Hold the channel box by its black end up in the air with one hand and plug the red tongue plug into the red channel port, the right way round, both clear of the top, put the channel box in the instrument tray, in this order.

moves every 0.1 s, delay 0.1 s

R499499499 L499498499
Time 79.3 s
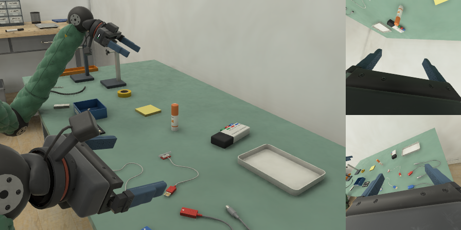C523 R486564355560534573569526432110e419643245 L466559528585548479520508598110e340630536

R499496499 L499496499
R499491499e501493501 L499491499e501492501
R499484499e499486501 L499484499e500485500
R499478499e500480501 L498477499e500478500
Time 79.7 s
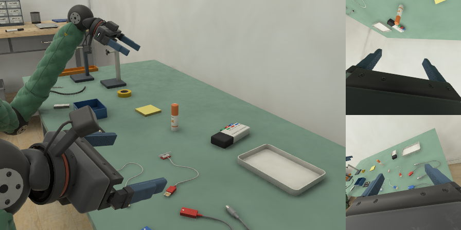C523 R486561356560534573569526432110e419640245 L466556528585548479520508598110e340627536

R498473499e504477502 L498472499e502475503
R499473499e505476502 L499472499e503475503
R499475499e503477502 L499475499e502476502
R499477499e501479502 L499477499e501478501
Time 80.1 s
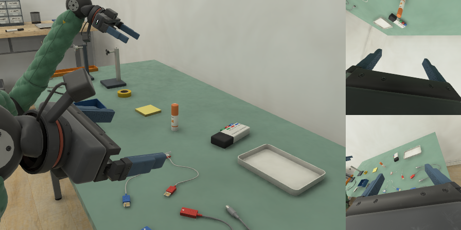C523 R486551356560534573569526432110e420632245 L466546528585548479520508598110e341619537

R499478499e500480502 L499477499e501478500
R499478498e500479501 L499477499e501478501
R499478498e500479501 L498477499e500478501
R498479499e500480502 L498478499e500479500
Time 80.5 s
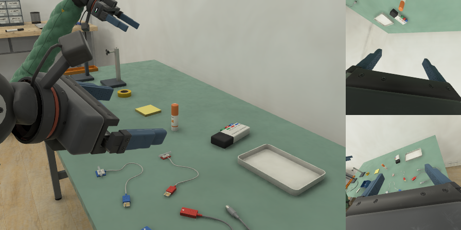C523 R486542355560534573569526432110e420623245 L466537528585548479520508598110e341610537

R498477499e501479502 L499477499e501478500
R499477499e501479502 L499477499e501478500
R499482499e497482501 L499481499e499481499
R499489499e495488501 L499488499e498486498
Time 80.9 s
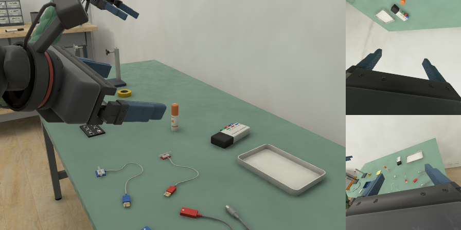C523 R486533355560534573569526432110e420614245 L466528528585548479520508598110e341601537

hold
hold
hold
R499497499
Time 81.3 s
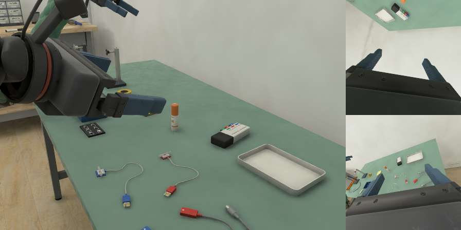C523 R486532355560534573569526432110e418611245 L466527528585548479520508598110e340598536

hold
R498499500500500500495 L501499496499502501500
R499504503499499500500 L508505491497506503500
R500510508497498501493 L518513484496511505496
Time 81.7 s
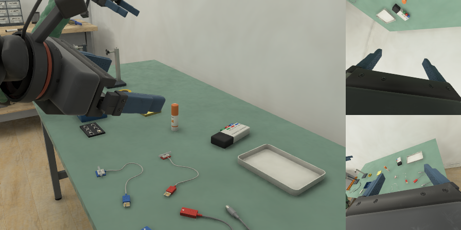C523 R486532356559534573569525432105e419611245 L467527527584549476522509597110e340597536

R501517513494497502500 L527521476495516506500
R502522516492497502495 L531526470496519506497
R502525518491496503500 L531529468499521505500
R501526520490495503495 L531530466502521503500
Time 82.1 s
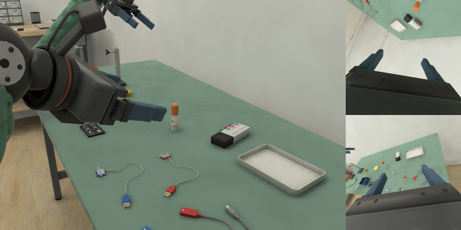C523 R488542363554544572571520433095e421610247 L481540515569555452547518587103e348591541

R500527520489495504500 L530530466504521500500
R500527519488494504495 L529531466506521499496
R501527519487494504500 L528531468508521497500
R501528519487494504495 L528532467510521496500
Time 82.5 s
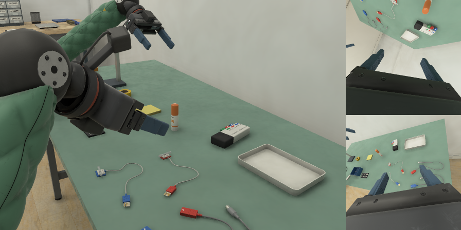C523 R488553371547557568575514436085e425608249 L492552503554558439568512572099e354587544

R501528519487494504500 L527533468512521495500
R501527519487494504495 L526532469515522494496
R501527519487494504500 L525532470517521493500e539483503
R501526518488494504494 L523530473518520493500e538489499
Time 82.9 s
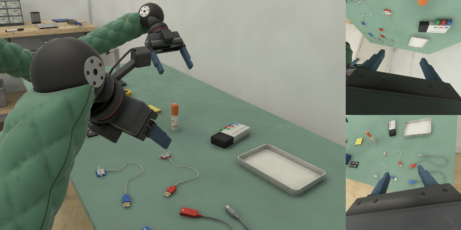C523 R490567381537573557581506441075e434603255 L506569489536569437590493544095e371576548

R500526518488494504500 L521528475518519493500e539493495
R500526519488494504495 L521526477519519492496e539496492
R501527518489495504500 L519525480520518492500e538501489
R502526518492496503495 L517523482521517493497e537504487
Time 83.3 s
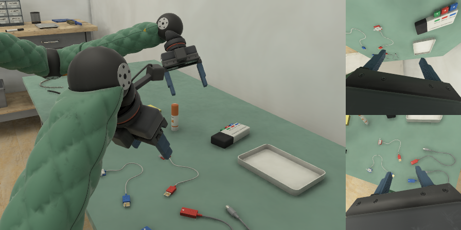C523 R490578388528583548585501447064e439600261 L514580480528580447596477517091e382574546

R503525519495498501500 L516521484522516494500e535505486
R503525519498499500495 L515519485522515494500e533505485
R503526520 L514519487522515494500
R503525519500500500495 L513518489523514495496
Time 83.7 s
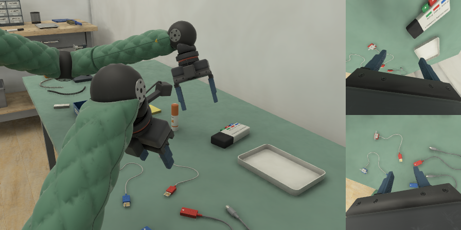C523 R492589396525587543586500450054e442601268 L522590474526591467594469485088e395574542

R503525520 L512517492524513495500
R504525519501500500495e496512518 L512515493523513496500
R504524517e495512517 L511515494524513496500
R504521514500500500494 L510514496525512497496
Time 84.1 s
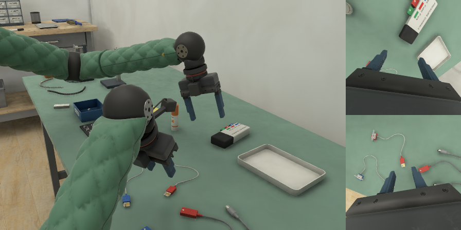C523 R494601405525587543586500450044e440605274 L527598471527596494586473457084e406574537

R504517512 L509513498525511497500
R502514509 L508511500524510498500
R502511507 L506510501521509498500
R502509505 L505508502518507499500
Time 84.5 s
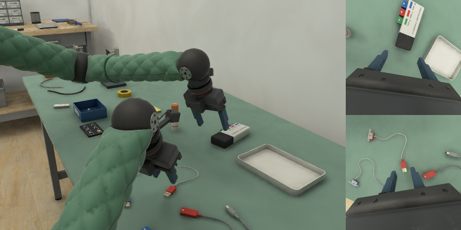C523 R496609410525587543586500450038e439608278 L532604471532592524577490437080e414574533

R501506503 L504507502512505500500
R500504502 L503505502508503500500
R500502501 L502505502e503508494
L501504501
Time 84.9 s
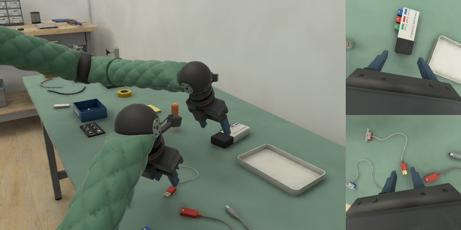C523 R497612412525587543586500450038e438609279 L534608472534587536572500431080e417573531

R499499500
hold
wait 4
R498497499 L498497499
R498497498 L498496499
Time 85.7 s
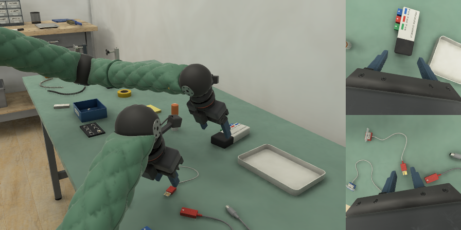C523 R497612412525587543586500450038e438609279 L534609472534587536572500431080e417575531

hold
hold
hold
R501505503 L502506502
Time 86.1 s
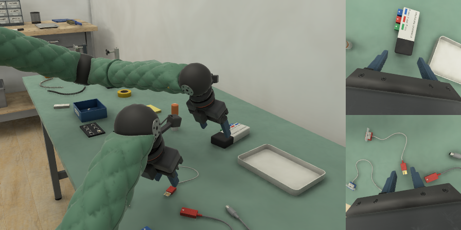C523 R497612412525587543586500450038e438609279 L534608472534587536572500431080e417574531

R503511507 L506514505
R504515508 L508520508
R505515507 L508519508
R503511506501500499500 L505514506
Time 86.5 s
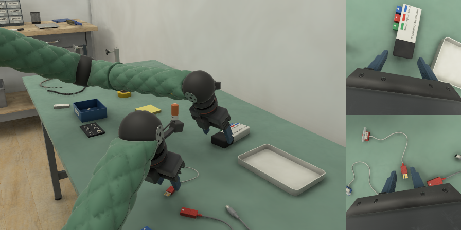C523 R499618415525587543586500450038e438610282 L537616475534587536572500431080e417576530

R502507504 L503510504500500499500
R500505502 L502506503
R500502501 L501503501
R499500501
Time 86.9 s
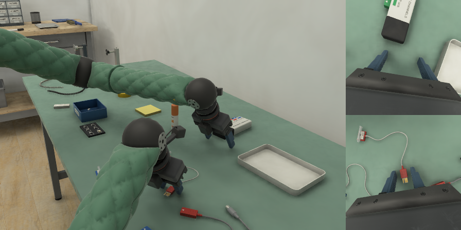C523 R500621416525586544586500450038e437611282 L538620477535587536572500431080e416577530

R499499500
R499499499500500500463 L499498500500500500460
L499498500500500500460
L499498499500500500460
